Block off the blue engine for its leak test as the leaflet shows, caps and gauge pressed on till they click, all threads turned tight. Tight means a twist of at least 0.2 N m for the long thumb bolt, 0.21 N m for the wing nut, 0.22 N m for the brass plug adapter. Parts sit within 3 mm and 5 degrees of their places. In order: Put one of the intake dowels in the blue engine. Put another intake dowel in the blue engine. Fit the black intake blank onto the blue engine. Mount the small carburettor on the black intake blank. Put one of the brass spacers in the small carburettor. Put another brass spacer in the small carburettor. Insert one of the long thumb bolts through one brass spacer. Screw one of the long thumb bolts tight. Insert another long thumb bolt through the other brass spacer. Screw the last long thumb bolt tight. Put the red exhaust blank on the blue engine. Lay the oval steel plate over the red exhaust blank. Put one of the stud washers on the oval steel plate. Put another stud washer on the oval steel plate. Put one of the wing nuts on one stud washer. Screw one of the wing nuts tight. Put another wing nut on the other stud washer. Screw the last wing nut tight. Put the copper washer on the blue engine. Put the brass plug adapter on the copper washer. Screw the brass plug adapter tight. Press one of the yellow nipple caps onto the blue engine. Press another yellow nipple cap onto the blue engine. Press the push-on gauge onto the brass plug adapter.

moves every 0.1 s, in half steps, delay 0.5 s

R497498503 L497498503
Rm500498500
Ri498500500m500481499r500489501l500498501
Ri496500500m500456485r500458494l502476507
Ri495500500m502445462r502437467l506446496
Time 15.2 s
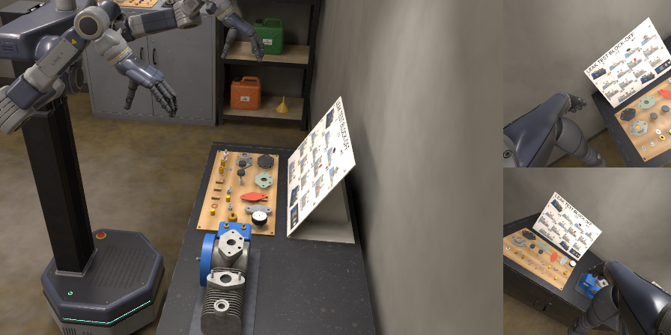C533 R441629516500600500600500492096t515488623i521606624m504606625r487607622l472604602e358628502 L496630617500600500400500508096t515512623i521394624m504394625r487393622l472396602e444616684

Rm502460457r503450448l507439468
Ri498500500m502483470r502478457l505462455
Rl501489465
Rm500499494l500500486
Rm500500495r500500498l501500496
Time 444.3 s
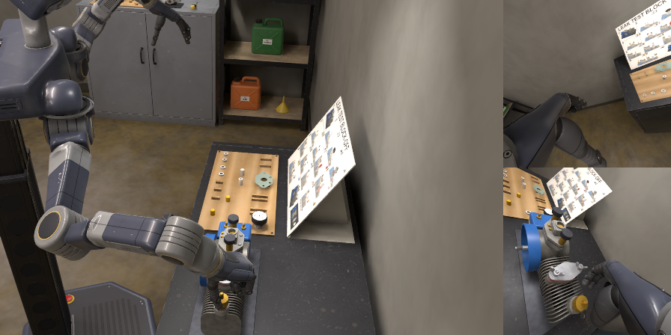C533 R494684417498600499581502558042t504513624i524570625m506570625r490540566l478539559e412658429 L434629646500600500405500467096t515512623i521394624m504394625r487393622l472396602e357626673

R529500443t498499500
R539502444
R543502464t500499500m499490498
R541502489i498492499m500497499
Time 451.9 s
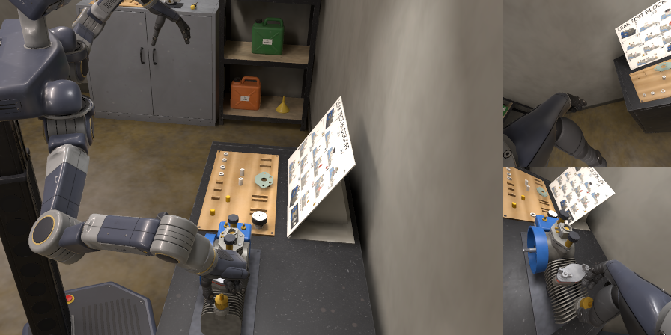C533 R491685419499600500581501559036t513519625i523569625m506570625r490540566l478539559e409661429 L434629646500600500405500467096t515512623i521394624m504394625r487393622l472396602e357626672

R539500444m498493499
R543502464i498496500m498490498e549460502
R541502489i498492499
R529498520m500499500
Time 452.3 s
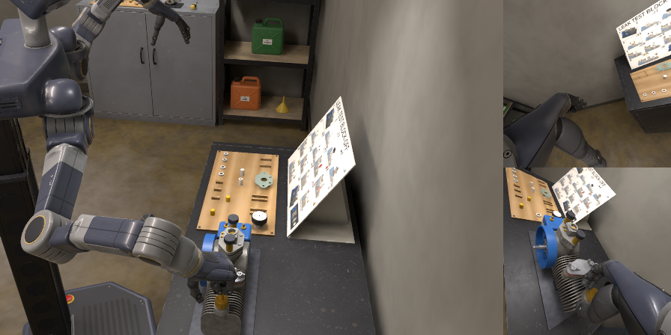C533 R486685415499600501581501559033t516524624i524571625m508574626r490540566l478539559e405662429 L434630647500600500406500467096t515512623i521394624m504394625r487393622l472396602e356626673

R512496546i500499500m500501500
R488496558i500501500
R467498556m500501500
R451498549t507502500
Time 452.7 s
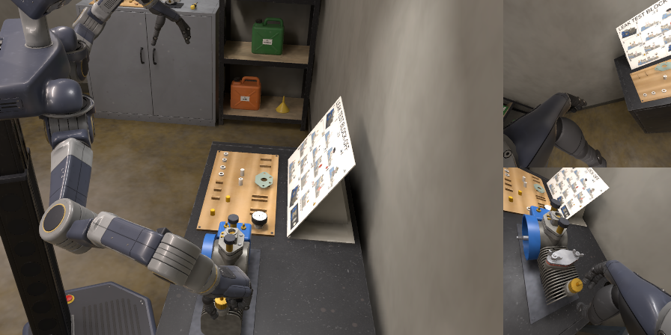C533 R495685407498600501581501559032t515523624i524571625m506570625r490540566l478539559e415654429 L434630647500600500405500467096t515512623i521394624m504394625r487393622l472396602e357626673

R445496538t516507501e449528499
R454496512t512511500e456512497
R462500486t503503500e479500496
R485502458t499500500i501502501
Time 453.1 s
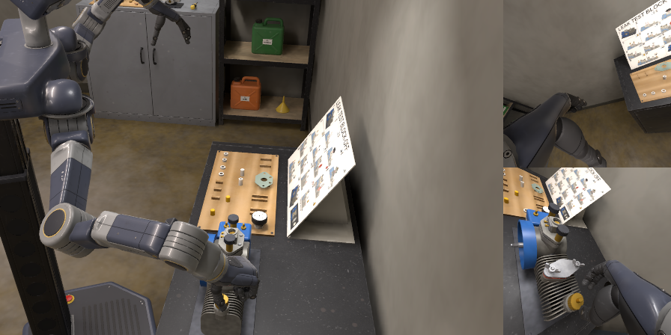C533 R497685415499600499581502558036t504519624i523570625m506570625r490540566l478539559e414657430 L434630647500600500405500467096t515512623i521394624m504394625r487393622l472396602e357626673

R508500441t497499500
R529500443t498499500
R545502441m498494499
R547502461m498489498
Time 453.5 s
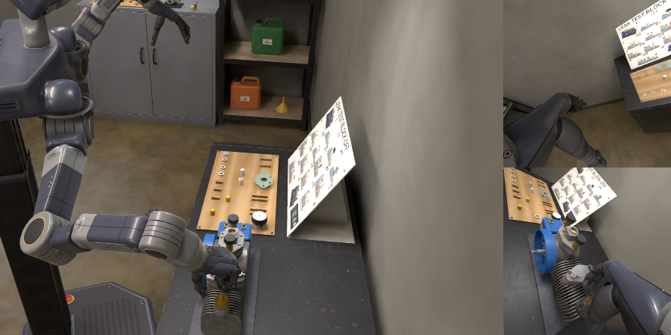C533 R487685420499600499581501559031t518524624i523569625m506570625r490540566l478539559e404663429 L433630647500600500406500467096t515512623i521394624m504394625r487393622l472396602e356626673

R542500487i498492499m500496499
R527498521m500499500
R510496547i500499500m500501500
R486496558i500501500e465530497
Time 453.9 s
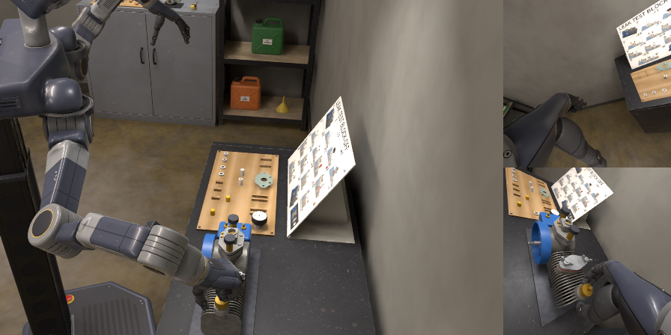C533 R490685411499600501580501560037t516524624i526576626m507576626r490540566l478539559e409658429 L433630648500600500406500467096t515512623i521394624m504394625r487393622l472396602e356626673

R468496558e450534496
R453498549e449534499
R443496539t517506501
R452494514t514511500
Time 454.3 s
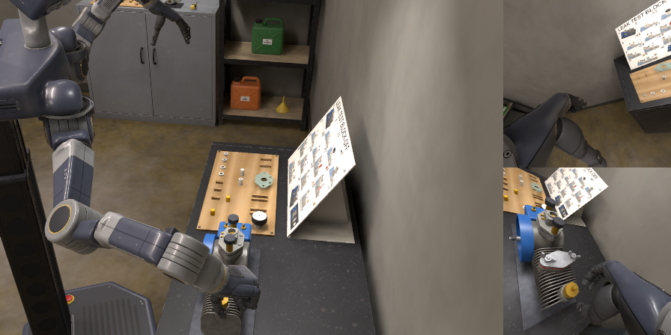C533 R498685410498600500581501559031t515523624i524569625m506569625r490540566l478539559e418654430 L434629646500600500405500467096t515512623i521394624m504394625r487393622l472396602e357626673

R467496489t503503500
R503502467t499500500
R534504460t497499500
R531504475t498499500
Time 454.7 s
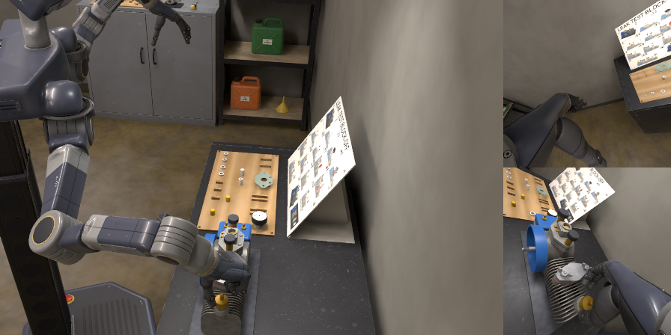C533 R491685419499600500581501559037t511519624i523570625m506570625r490540566l478539559e409661429 L434629646500600500405500468096t515512623i521394624m504394625r487393622l472396602e357626672

R510500490
hold
hold
hold
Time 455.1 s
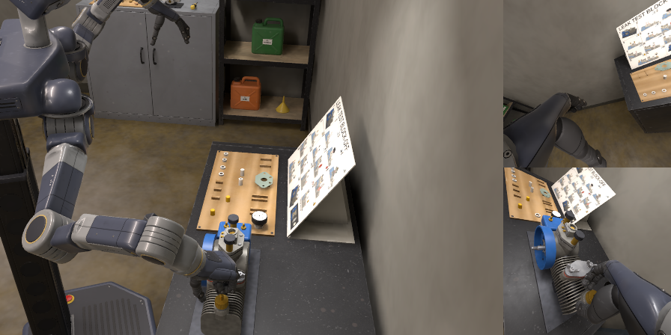C533 R488685416499600500581501559031t517524624i523570625m506570625r490540566l478539559e405662429 L433630647500600500406500467096t515512623i521394624m504394625r487393622l472396602e356626673

hold
Rt500504500i500495500m500496500
hold
Rt500504500i500495500m500496500
